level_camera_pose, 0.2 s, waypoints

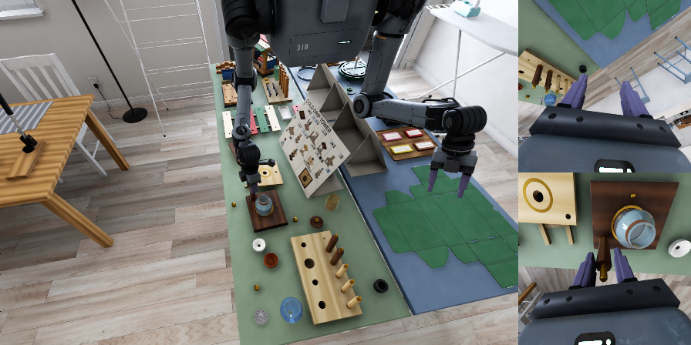R -59 842 595, 0 100 0, 42 0 -91, 34. L 534 605 406, 9 91 -41, 79 -32 -53, 60. Base. Camera 974, -3 78 62, 100 3 0
R485710399500600500542500409034 L634651351509591459579468447060 B500500500

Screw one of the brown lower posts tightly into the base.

R485710399500600500577500436034
